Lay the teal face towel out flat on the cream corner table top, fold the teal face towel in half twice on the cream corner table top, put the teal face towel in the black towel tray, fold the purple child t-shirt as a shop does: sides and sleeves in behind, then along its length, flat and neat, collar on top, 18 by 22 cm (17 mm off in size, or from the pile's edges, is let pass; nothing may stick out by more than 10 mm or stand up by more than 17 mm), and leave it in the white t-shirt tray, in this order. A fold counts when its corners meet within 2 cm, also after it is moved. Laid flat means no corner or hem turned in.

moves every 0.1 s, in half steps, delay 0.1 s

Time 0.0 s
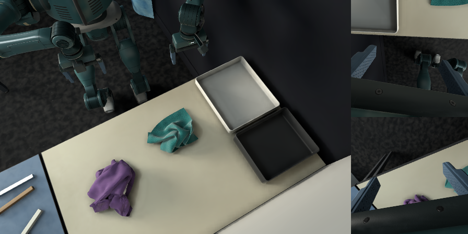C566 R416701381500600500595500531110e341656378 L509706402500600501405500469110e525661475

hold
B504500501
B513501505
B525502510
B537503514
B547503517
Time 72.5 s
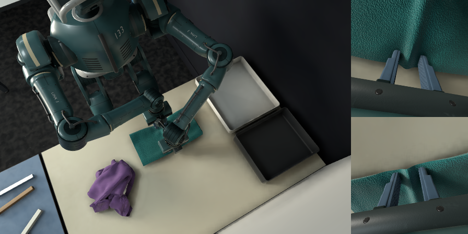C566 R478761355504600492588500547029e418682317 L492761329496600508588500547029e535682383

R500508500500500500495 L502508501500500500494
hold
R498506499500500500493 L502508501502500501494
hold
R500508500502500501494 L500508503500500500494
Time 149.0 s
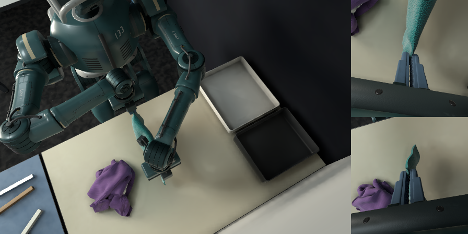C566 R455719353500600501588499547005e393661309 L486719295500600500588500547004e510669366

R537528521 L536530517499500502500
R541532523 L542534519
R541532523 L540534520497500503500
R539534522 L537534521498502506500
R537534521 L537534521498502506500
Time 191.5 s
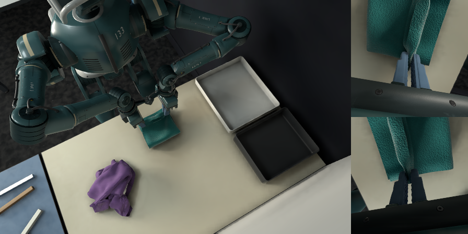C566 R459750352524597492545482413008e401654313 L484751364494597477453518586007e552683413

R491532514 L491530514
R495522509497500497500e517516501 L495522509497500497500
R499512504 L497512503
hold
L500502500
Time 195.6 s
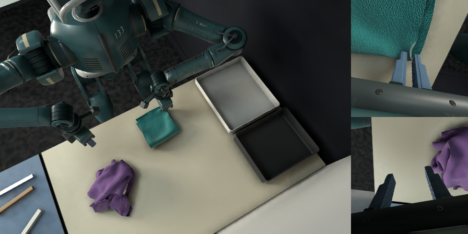C566 R413724326500600500578500437052e340651321 L481756373500600500452500588011e548684403

R450490464499488502500 L499512502
R453490466499488502500 L499512502
R462492471500490500500 L499510502
R471494479500494500500 L499506502
R486496489 L502504501
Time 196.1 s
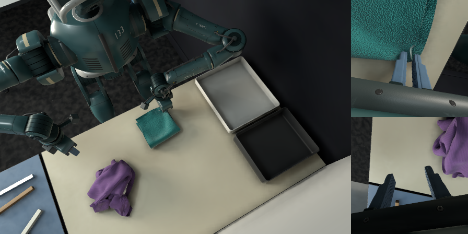C566 R400721316500600500584500446052e325662327 L481759373500600500453500588011e548685402

hold
hold
hold
hold
L500490500501500498503
L500476500501500498514
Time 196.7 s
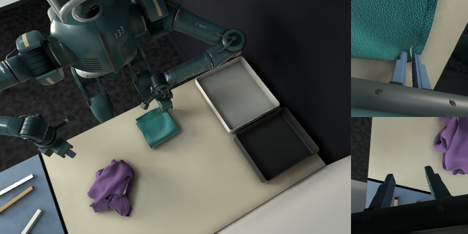C566 R398720315500600500585500447052e324663328 L481759373500600500453500588011e548686403

L497462495
L493456489500502500515
L484462476
L472476464500500500514
L466486459
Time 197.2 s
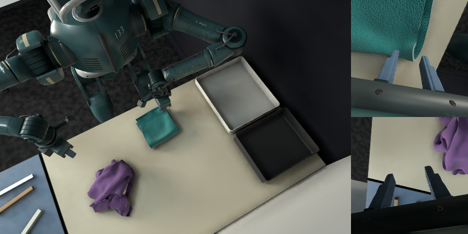C566 R398720315500600500585500447052e324663328 L479750370500600500453500588037e547681400

L465492458500500500506
L471496466
L481500476
L489500488
hold
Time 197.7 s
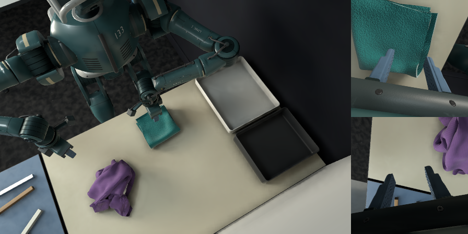C566 R398720315500600500585500447052e324663328 L471748361500600501453500588052e539680389

hold
hold
L493502499500500500493e492494491
L481502498500500500480
L468502497
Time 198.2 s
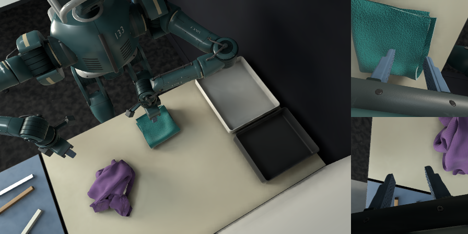C566 R398720315500600500585500447052e324663328 L469748360500600500453500588045e538680387

L460506498498500499479
L459510497
L459514497500500500489
L461520497
L466526498499500502497
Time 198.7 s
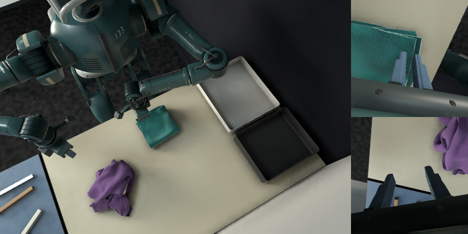C566 R398720315500600500585500447052e324663328 L458751359501600500453500588013e530682379

L474532500
L484536500
L492532501
L496524502
L497514503
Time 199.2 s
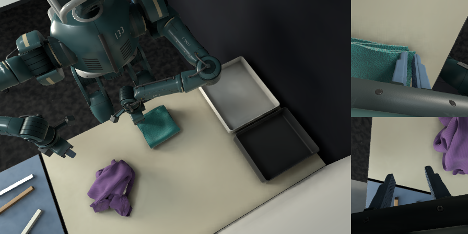C566 R398720315500600500585500447052e324663328 L453759359500600499453501588009e525688375

hold
hold
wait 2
L500492500502500501503
L502480501502500501516
L507466501502500501500
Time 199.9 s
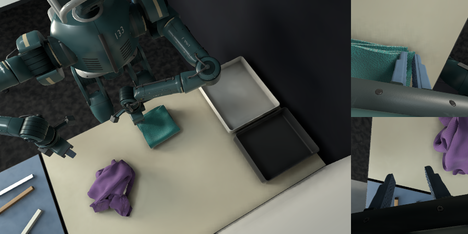C566 R398720315500600500585500447052e324663328 L453759359500600499453501588013e525688375

L514460499502500501518
L528468497
L542480496501500498515
L549490494e533482530
L548496495500500500506
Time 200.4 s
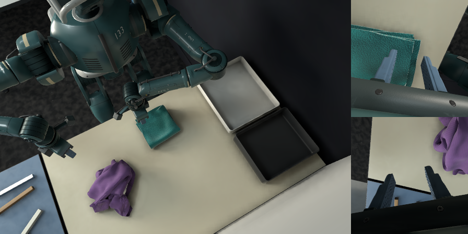C566 R398720315500600500585500447052e324663328 L459751359500600500453500588048e530683379

L539498496
L528498497
L514500499
hold
hold
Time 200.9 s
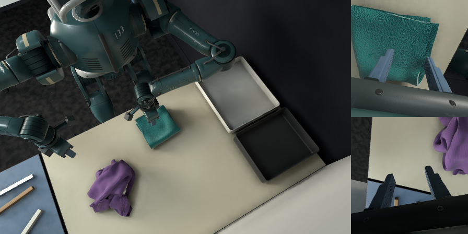C566 R398720315500600500585500447052e324663328 L468750358500600500453499588054e537681386

L500500500
hold
L501506498500498500500
L502516494
L503524490500496500500
L503528490500496500500
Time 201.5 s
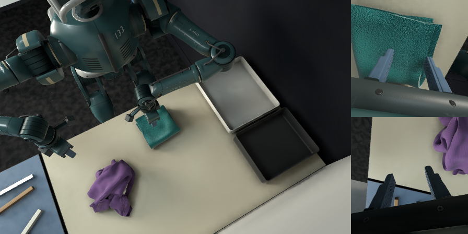C566 R398720315500600500585500447052e324663328 L469753357500600501452500588054e537682386

L502526491499496502500
L501518493
L501510498
hold
L500500500
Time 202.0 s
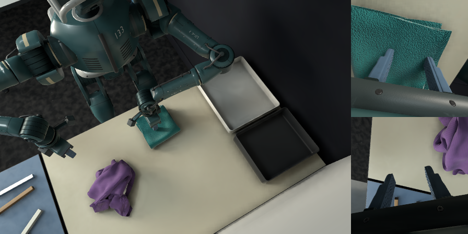C566 R398720315500600500585500447052e324663328 L469758356499600500450500587054e536686385

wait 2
L501502498
L501506498
L500508500
L500506500
L500506500
L500506500
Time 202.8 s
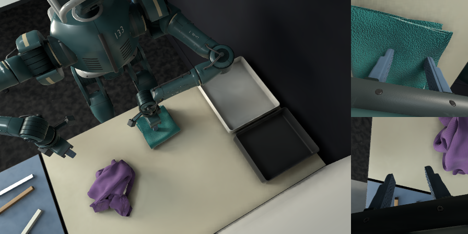C566 R398720315500600500585500447052e324663328 L469759355499600500450500587054e536686385

L500504500500500500503
L500504500500500500503
L500506500
L500506500500500500491
hold
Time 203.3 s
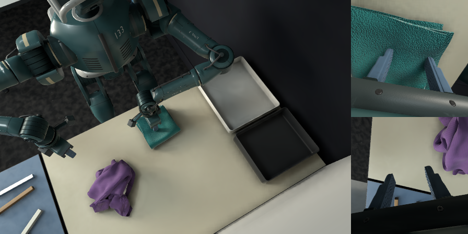C566 R398720315500600500585500447052e324663328 L469759355499600500450500587056e536687385

hold
L499506502
L499506502501500498495
hold
L500506500500500500492
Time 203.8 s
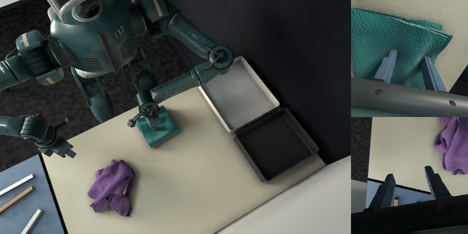C566 R398720315500600500585500447052e324663328 L469759355500600500450500587044e536687385

hold
L500506503500500500493
hold
L500506503502500501491
hold
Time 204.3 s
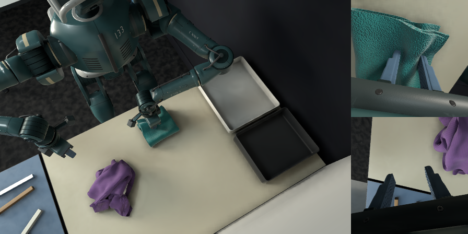C566 R398720315500600500585500447052e324663328 L469759355500600499450501587028e536687385

L500506500500500500493
hold
L500506503500500500490
L500506503502500501490
L500508500503500500492
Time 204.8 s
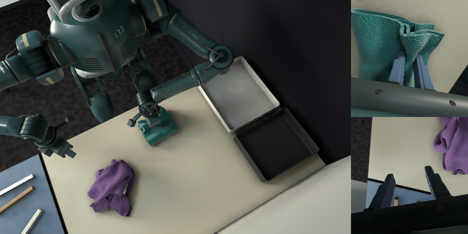C566 R398720315500600500585500447052e324663328 L469759355500600499450500587016e536687385

hold
L500506500500500500493
L500506500500500500493
L500506500500498500493
hold
hold
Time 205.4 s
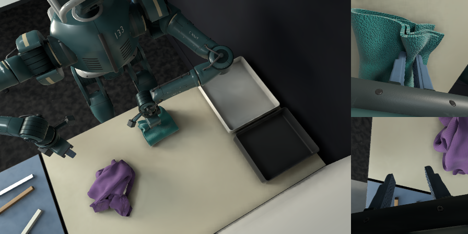C566 R398720315500600500585500447052e324663328 L469759355500600500450500586014e536687385

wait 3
L502494501
L504480498500502500500
L507464495
L509450492
L513448490
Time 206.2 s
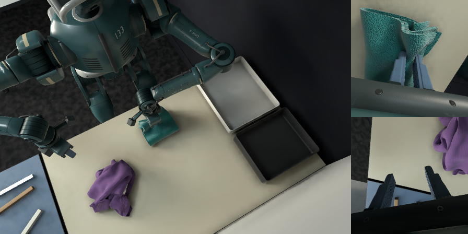C566 R398720315500600500585500447052e324663328 L470753355500600500450500587014e537684386

L519448490498500499500
L524452486497500497500
L530454483494500498500
L537458484493500496500
L541462485494500495500
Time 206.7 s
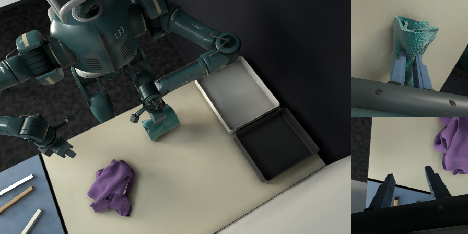C566 R398720315500600500585500447052e324663328 L477740351501600497450504587014e540677390

L544466484495500496500
L547470484495500496500
L550476487495500493500
L551480488496500492500e514478527
L553482489498500493500e512484526
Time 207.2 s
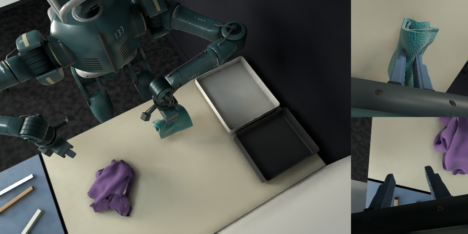C566 R398720315500600500585500447052e324663328 L490732347506600492451510586014e545672397

L555486491498500493500e512494526
L545492493497500495500e509498520
L531494494497500495500e507494516
L515496497
L504500498
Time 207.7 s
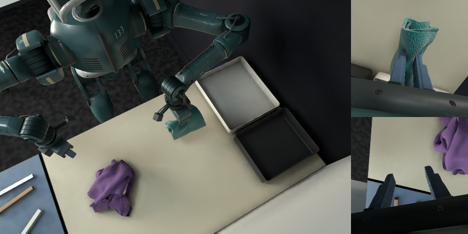C566 R398720315500600500585500447052e324663328 L501729345511599490451514586014e548669404

hold
hold
hold
hold
hold
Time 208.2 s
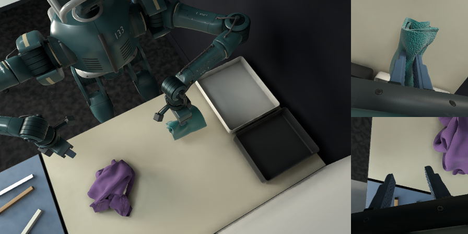C566 R398720315500600500585500447052e324663328 L501729345511599490451514586014e548669404

hold
hold
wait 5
L500504500494500498500
L498508499490500497500
L500514497484500494500
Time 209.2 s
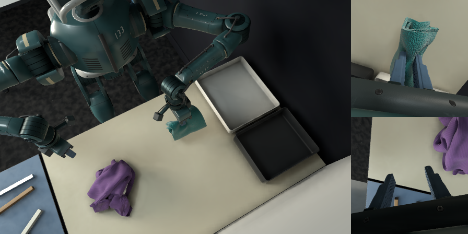C566 R398720315500600500585500447052e324663328 L501729345512598487451517586014e548669404

L502520494479500493500
L501522493477500494500
L499522494475500492500
L499522494476500491500
L499522492479500491500
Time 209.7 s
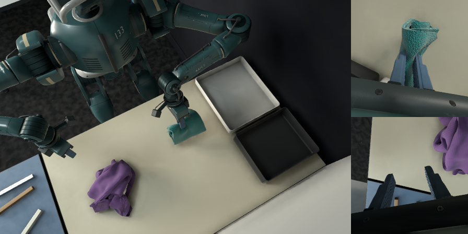C566 R398720315500600500585500447052e324663328 L501735343518593468453537580013e550673407

L499524492478502489500
L501524493478502489500
L502524491478500489500
L502526491479500488500
L500526490479500488500
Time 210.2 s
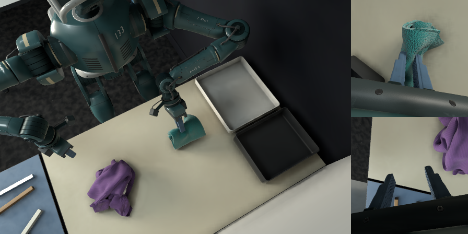C566 R398720315500600500585500447052e324663328 L501742341527582450458557571013e550679406

L500524490478500489500
L501520493482500490500
L501514496488500493500e495512491
L501508496
hold
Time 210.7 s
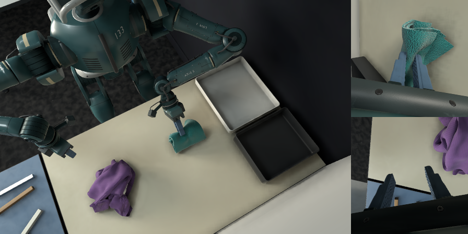C566 R398720315500600500585500447052e324663328 L502748339533571438464570561013e548686404

hold
hold
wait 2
L499500502503500503500
L497502503509500505500
L496504505515500510500
